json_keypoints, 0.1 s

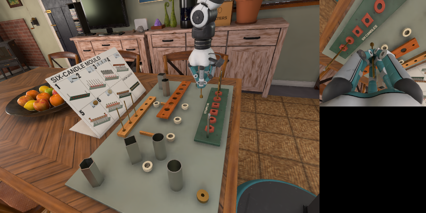R 500 -47 142, 1 0 -100, 100 7 1, 0, tips 0 -7 148, 7 -2 147, 3 6 150, -5 7 148, -8 -3 150. Base. Camera 275 525 455, 52 -64 -56, -82 -56 -12
{"arm": {"points": [499.1, -47.3, 262.2, 489.9, -48.1, 142.1, 509.8, -46.7, 142.2], "thumb": [0.0, -7.5, 148.1], "index": [7.3, -2.4, 147.5], "middle": [3.5, 6.3, 150.5], "ring": [-5.5, 6.6, 147.6], "little": [-7.8, -2.6, 150.3]}, "base": [0.0, 0.0, 0.000]}

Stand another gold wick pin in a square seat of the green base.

{"arm": {"points": [459.7, -70.7, 253.7, 449.3, -70.4, 133.7, 469.3, -70.3, 133.6], "thumb": [0.0, -1.3, 144.9], "index": [1.0, -0.3, 143.9], "middle": [-1.5, -2.7, 145.8], "ring": [-1.0, 1.7, 144.8], "little": [1.6, 1.5, 145.1]}, "base": [-0.2, -0.2, 0.000]}
